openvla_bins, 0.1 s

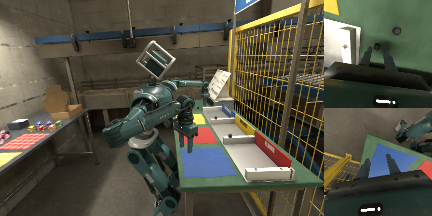R 108 178 749, 6 95 31, -52 -24 82, 46. L 438 -37 1695, 6 95 31, 2 -31 95, 34. Base. Camera 559, -7 -95 -30

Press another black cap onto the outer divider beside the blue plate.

128 128 128 128 128 128 106 128 130 128 128 128 128 78 128 128 128
